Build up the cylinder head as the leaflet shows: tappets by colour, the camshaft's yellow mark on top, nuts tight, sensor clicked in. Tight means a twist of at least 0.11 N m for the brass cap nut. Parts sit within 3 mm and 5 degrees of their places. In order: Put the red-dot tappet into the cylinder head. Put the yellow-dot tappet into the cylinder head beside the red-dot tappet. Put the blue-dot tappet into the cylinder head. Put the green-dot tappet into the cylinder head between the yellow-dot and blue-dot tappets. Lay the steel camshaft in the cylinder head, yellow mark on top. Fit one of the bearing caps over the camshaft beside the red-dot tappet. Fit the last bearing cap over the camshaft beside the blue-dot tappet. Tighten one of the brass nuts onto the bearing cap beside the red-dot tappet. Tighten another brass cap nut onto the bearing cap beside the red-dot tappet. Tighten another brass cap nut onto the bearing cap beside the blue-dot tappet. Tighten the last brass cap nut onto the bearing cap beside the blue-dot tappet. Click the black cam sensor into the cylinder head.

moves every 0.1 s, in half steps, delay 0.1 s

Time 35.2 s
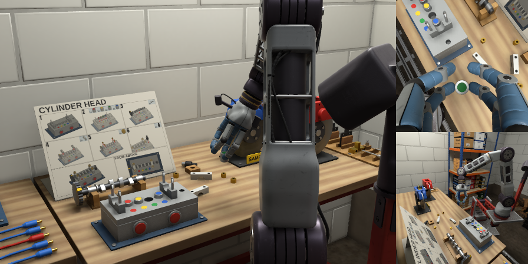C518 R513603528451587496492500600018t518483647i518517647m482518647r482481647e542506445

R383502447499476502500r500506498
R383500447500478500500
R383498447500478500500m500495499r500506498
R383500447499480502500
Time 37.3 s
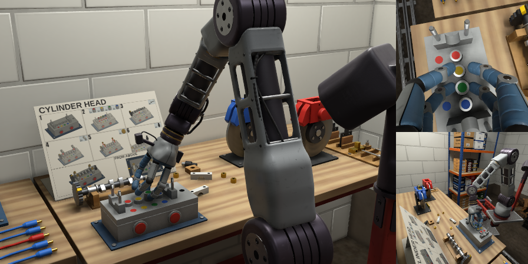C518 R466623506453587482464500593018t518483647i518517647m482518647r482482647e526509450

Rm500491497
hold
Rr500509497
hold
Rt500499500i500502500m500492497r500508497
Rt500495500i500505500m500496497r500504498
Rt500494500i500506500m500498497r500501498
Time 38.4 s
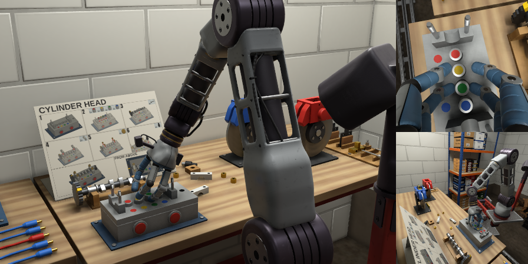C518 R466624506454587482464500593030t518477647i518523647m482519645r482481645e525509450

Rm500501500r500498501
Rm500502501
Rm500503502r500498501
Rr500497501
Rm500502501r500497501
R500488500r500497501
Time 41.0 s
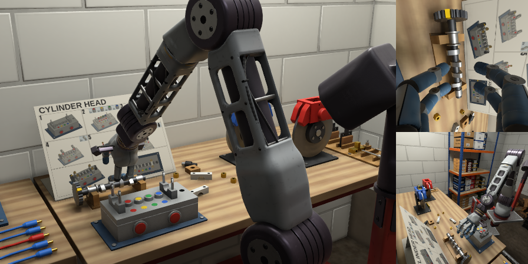C518 R442618534465571561466429562038t518473647i518527647m482527647r482473647e513510445

R501536498512500500500
R500540500512500500500
R500542500512500500500
R500530500
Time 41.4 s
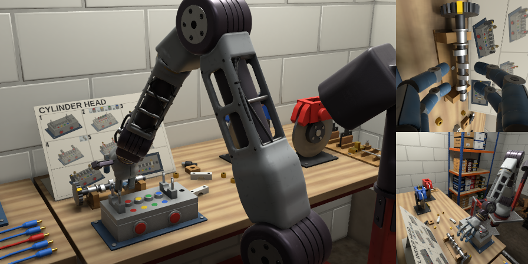C518 R442626534465566567466425556038t518473647i518527647m482527647r482473647e508513448

hold
hold
hold
R492504514500502500500
R484510525
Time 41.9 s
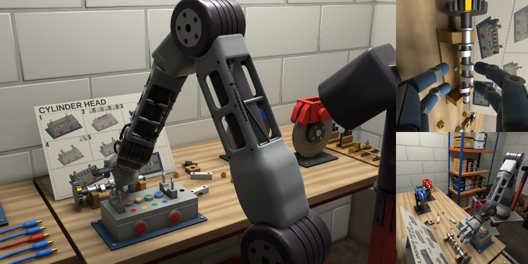C518 R442627534465565568466424555038t518473647i518527647m482527647r482473647e507514450

R478520536
R479524538500502500500
R481528535
R484524528
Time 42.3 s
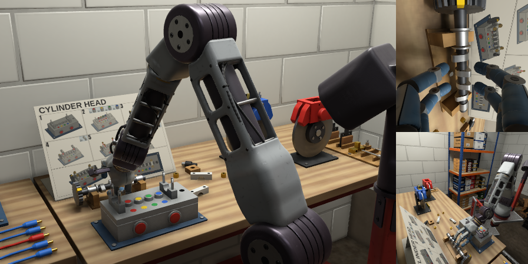C518 R438632541466565568467424556038t518473647i518527647m482527647r482473647e501519456

R491514516
hold
hold
Rt500503500i500498500m500498500r500502500
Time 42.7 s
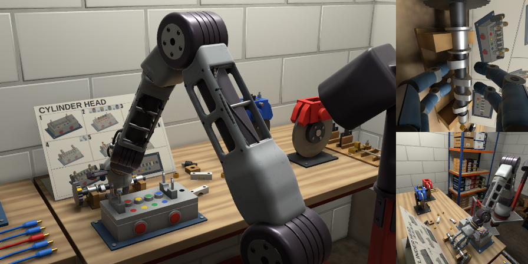C518 R436634544466565568467424556038t518473647i518527647m482527647r482473647e500520458

R500500500t500506500i500494500m500494500r500505500
Rt500506500r500505500
Rt500506500i500494500m500494500r500505500
Rt500506500i500494500m500494500r500505500
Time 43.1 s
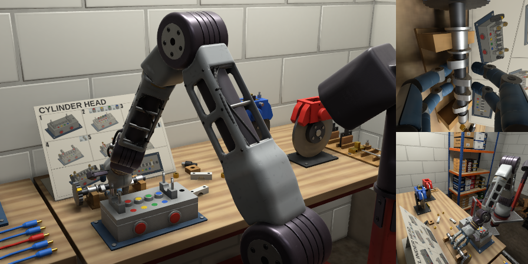C518 R436634544466565568467424556025t518480647i518521647m482521647r482478647e500520458

Rt500506500i500494500m500494500r500505500
Rt500501500i500494500m500494500r500505500
Ri500494500m500500499r500501500
Ri500494499
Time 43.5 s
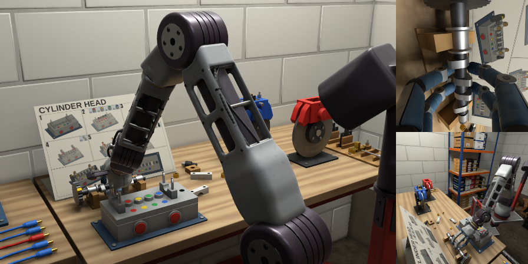C518 R436634544466565568467424556017t518482648i518515647m482518647r482481647e500520458

Rt500509497i500491496m500489496r500511496
Rt500522490i500475486m500471487r500529486
Rt500528485i500466479m500463480r500538479
Rt501528485i500464477r500537479
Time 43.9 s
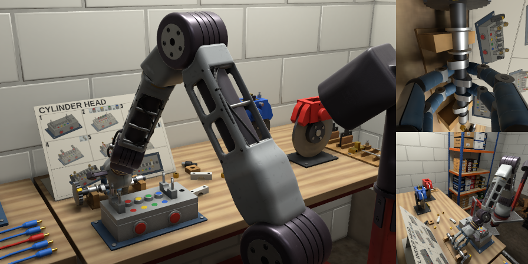C518 R436634544466565568467424556012t518484646i518512646m482513645r482484646e500520458

Rt501530483i500461474m500463477r500540476
Rt501533481i500457469m500459473r500543472
Rt500534480i500456467m500458471r500544470
Rt500534479
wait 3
R501494498
R501492498
hold
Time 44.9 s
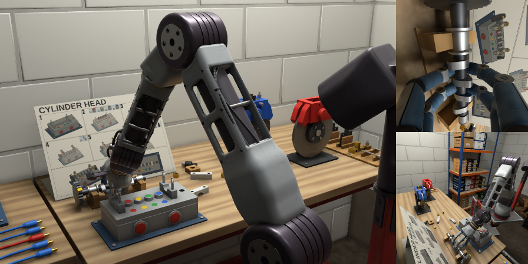C518 R436634544466565568467424556011t518485646i518512646m482512645r482484646e500520458

hold
hold
R499472497
R498450499497500501500
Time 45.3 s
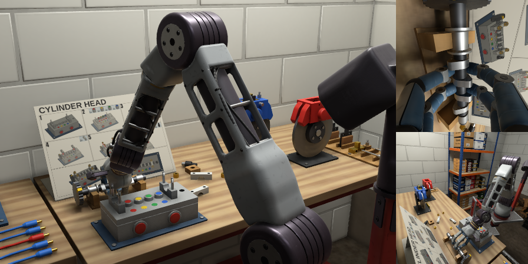C518 R436633544467565568466424556011t518484646i518512646m482512645r482484646e500520457

R498436499494500499500
R500438500492498498500
R498444499492498498500
R497450501492498498500
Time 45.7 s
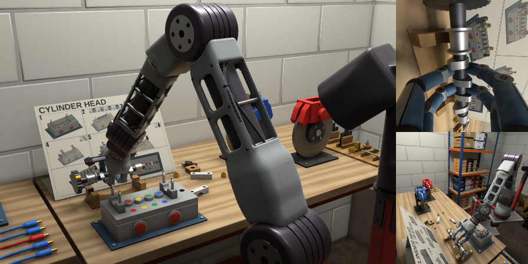C518 R437622544468569565464427559011t518485646i518512646m482512645r482484646e506515452

R496460500492500498500
R499458502492500498500t501534479m500459472
R499460502490500497500
R502456501489500496500
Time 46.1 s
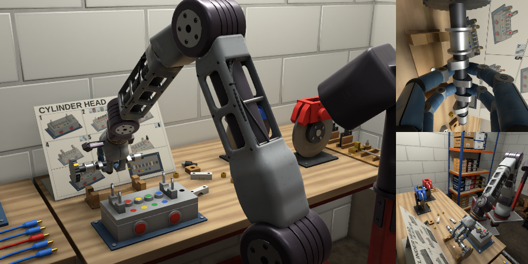C518 R436615544471574561462433564011t518485646i518512646m482512645r482484646e508514450

R508452490486500492500
R517444473479500488500
R528446454471500486500
R540458433464498482500
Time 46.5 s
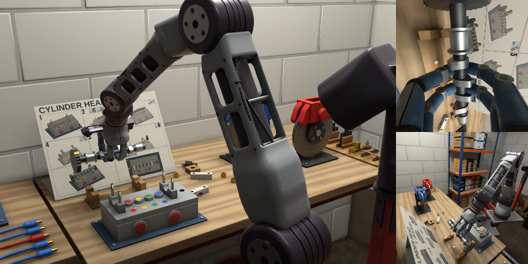C518 R440606539478584550457446572011t518485646i518512646m482512645r482484646e512511446

R550478418462498479500i500456466m500459473
R555490409460498478500
R557494410460500478500
R557496410462500479500
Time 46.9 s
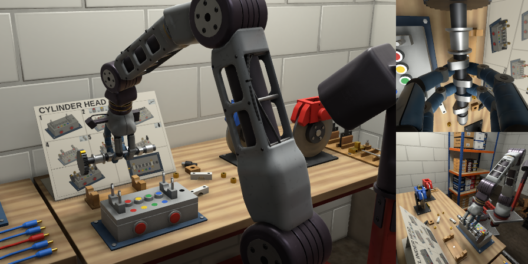C518 R450604521491596525450474583011t518485646i518512646m482512645r482484646e517508441

R556504412465500481500
R551528421472500484500
R542552436481500489500
R528558463490502494500
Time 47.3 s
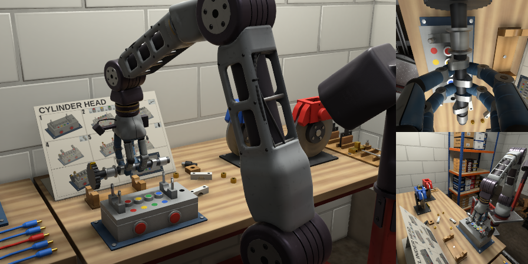C518 R460610505502600507448495585011t518485646i518512646m482512645r482484646e519507438

R513548484
R504526497498500499500
R500506500
hold
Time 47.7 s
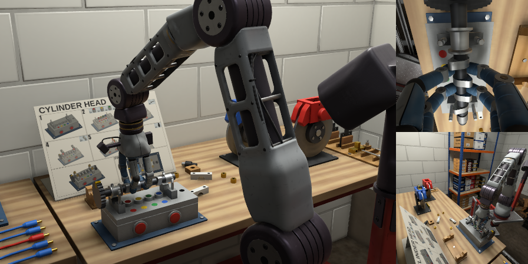C518 R462617503504600505448497586011t518485646i518512646m482512645r482484646e517508440

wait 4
R502496501
hold
R500496500
hold
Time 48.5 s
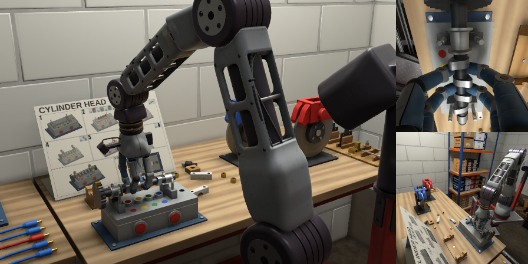C518 R462617503504600505448498586011t518485646i518512646m482512645r482484646e517508440

Ri499455465m499460474r499544470
hold
R502500501
R503508502
R503514502499502502500
R502514501
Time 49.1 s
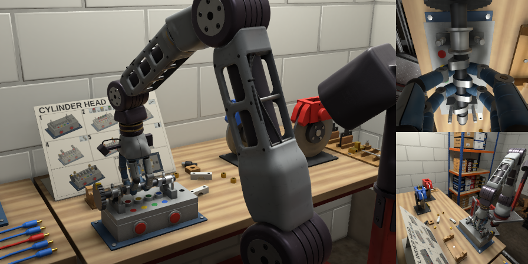C518 R462619504504600505448497586011t518485646i518512646m482512645r482484646e516508441

R500512500
R500510500
R500504500
hold
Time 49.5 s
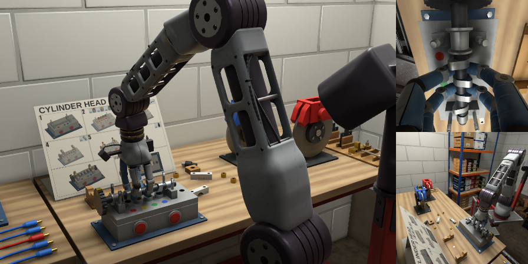C518 R462623504504600505449497586011t518485646i518512646m482512645r482484646e515509442

hold
Rt501533480i499457467m499461476r499543472
R500500500t500517493i500476488m500480491r500523490
Rt500499500i500499500m500499500r500501500
Ri500501500m500501500r500499500
hold
R501500498500500500500t500500499i500500499
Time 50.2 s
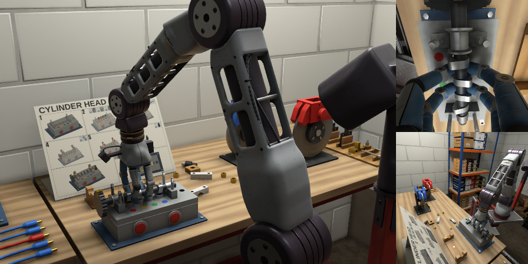C518 R462623504503600505449497586016t518482647i518514647m482514646r482482646e515509443

Ri500500499m500501500r500500499
Rt500496500i500505500m500506500r500496500
R500500500t501490500i500512499m500512500r500490500
Rt501488500i500515499m500514500r500489500
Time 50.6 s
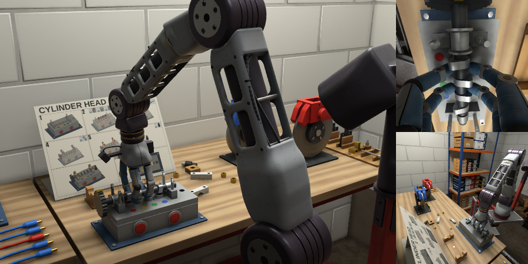C518 R462623504503600505449497586026t518478646i518520646m482520646r482478646e515509442

Rt500495500i500509500m500509501r500494501
Ri500503501m500503501r500499501
Ri500499501m500499501
Rt500501500r500501500
Rm500499500
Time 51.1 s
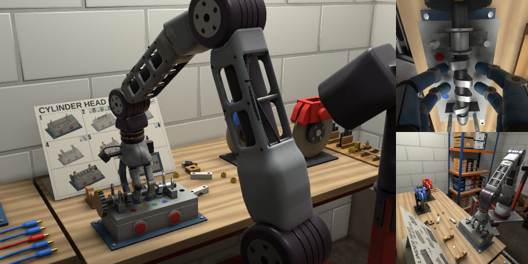C518 R462623504503600505449497586039t518473646i518527647m482527647r482473647e515509442

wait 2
R500476500
R503448504499502502500t500498500i500502500m500502500r500498500
R514418519494516510500t500494500i500505500m500506500r500494500
R531410543491534520500t500491500i500509500m500509500r500491500
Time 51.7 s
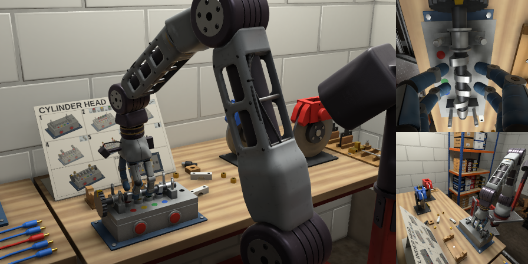C518 R463616504503600505450497587041t518472646i518528647m482528647r482472647e519507440

R554428571488550530500t500490500i500511500m500511500r500490500
R571458590487558536500t500490500i500511500m500511500r500489500
R584482599490564543500t500489500i500511500m500511500r500489500
R589490600497570546500t500489500i500511500m500511500r500489500
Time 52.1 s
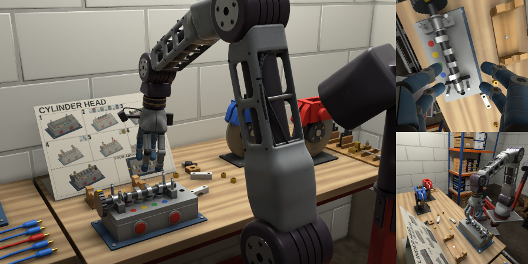C518 R474604519481598499484498599065t518459646i518540647m482540647r482460647e528506442

R590496598503572548500r500492500
R591500596508572548500
R587514590514572544500
R582534580519570540500
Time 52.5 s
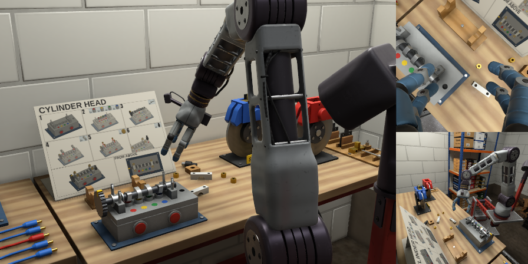C518 R491602539452586517533499594083t518450646i518549647m482549647r482451647e537506445

R559554551519556531500
R537566525515542522500
R517570507515534515500
R509572500512528511500
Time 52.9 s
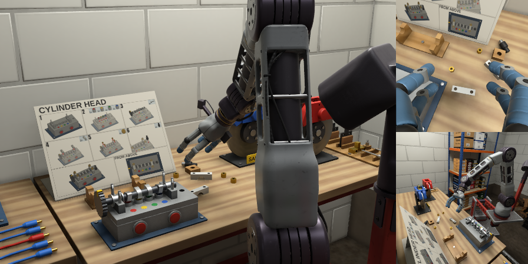C518 R501613550447571545565500576084t518450646i518549647m482549647r482450647e539508449

R505572496510524510500
R503568495506516506500
R502558497503508502500
R500534500
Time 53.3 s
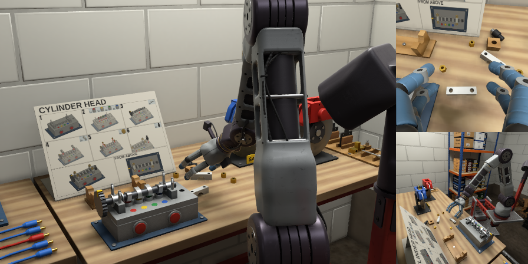C518 R502626550450565557575500566084t518450646i518549647m482549647r482450647e538511457

R499514502
hold
hold
hold
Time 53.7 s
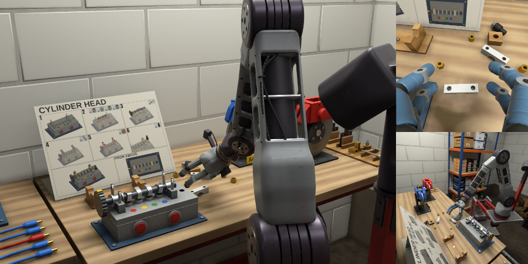C518 R502629550450564558576500566084t518450646i518549647m482549647r482450647e538512459

R495520502
R489540503
R489552503
R497544501t500504500i500499500m500499500r500501500
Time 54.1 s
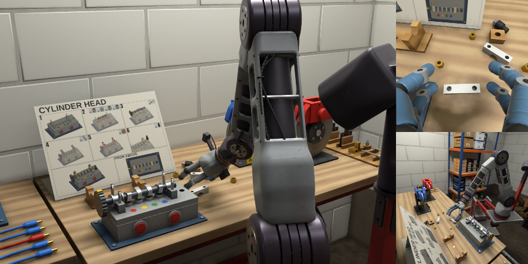C518 R500634551450564558576500565084t518450646i518549647m482549647r482450647e537514464

R500530500t500507501i500496500m500496500r500504500
Rt500506500
Rt500503500i500495500m500496500r500504500
Ri500495500m500495500r500504500
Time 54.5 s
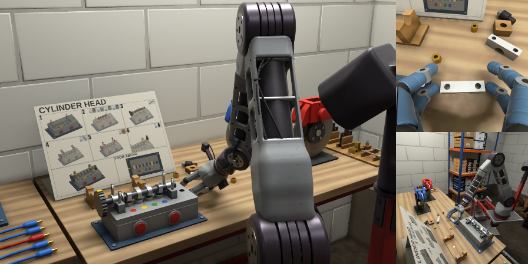C518 R500639551450564558576500565074t518456647i518546647m482546647r482454647e536516468

Rt500501500r500504500
Rt500503500i500495500m500495500r500505500
Rt500515498i500480497m500480497r500520497
R500494500t500524495i500467492m500466492r500534492
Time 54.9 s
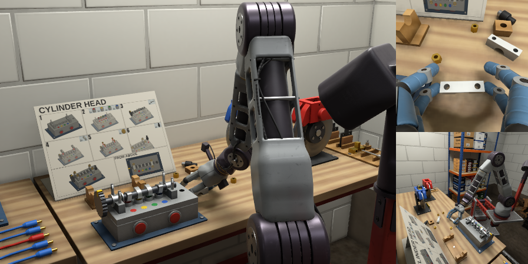C518 R500639551450564558576500565065t518459647i518540647m482542647r482457647e536516468

R500472500t500497500i500505500m500499500r500501500
R499444502500498500500
R499414502502486501500
R500396504501476503500m500499500
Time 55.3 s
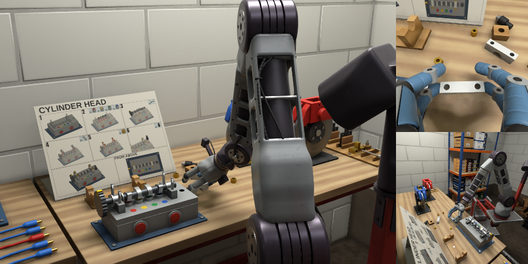C518 R500632551449564557575500566059t518461646i518537646m482543647r482457647e538512460

R496384500501464503500
R488380493500456500500m500498500r500503500
R468394471500448500500
R442424443500440500500
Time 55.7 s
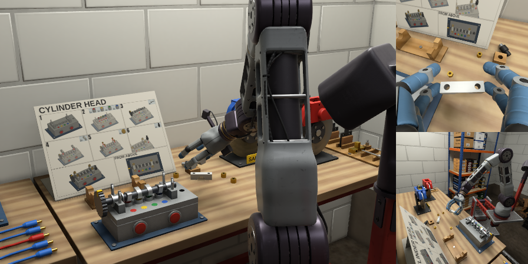C518 R498609549436564542555499584066t518459646i518541646m482543647r482457647e540507448

R419460419500436500500m500497499r500503499
R409484408500434500500r500504499
R404498405499432502500m500496499
R402502404499432502500m500496500r500504500
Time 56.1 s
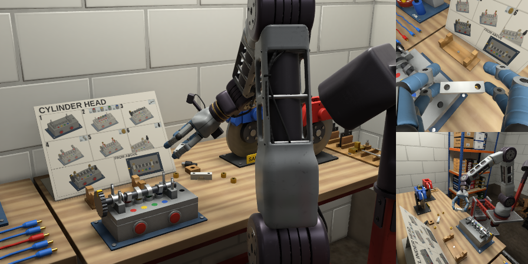C518 R482601532425565511514499599066t518459646i518541646m482543646r482458646e537507447

R402502404499434502500
R401500402500438500500m500495500
R403504403500444500500
R403504403499450502500m500495500r500505500
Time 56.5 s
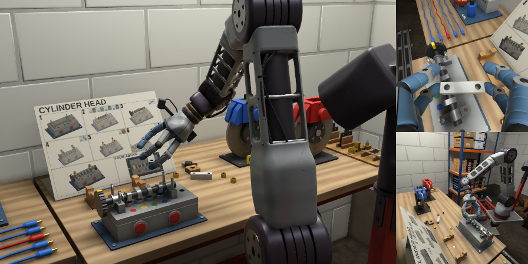C518 R463601511427565478471499596066t518459646i518541646m482543646r482458646e530508449

R418512418499462502500
R441520442499476502500m500495500
R469522469499488502500m500494500
R488512489
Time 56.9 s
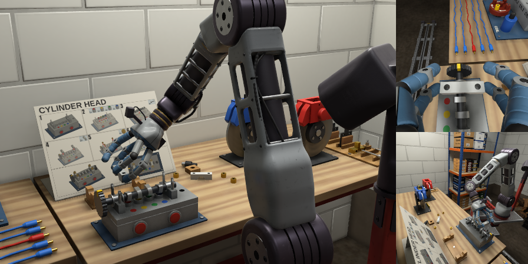C518 R449604496434565462449500586066t518459646i518541646m482542646r482458646e524509450

R497502496r500506500
hold
hold
R497508496502500497500m500494500
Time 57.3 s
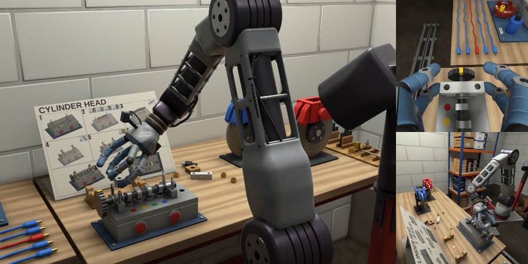C518 R448605495434564461448500586066t518459646i518541646m482542646r482458647e524509450

R497516494502498492500r500507500
R497518494m500493500
R499518497
R500518500
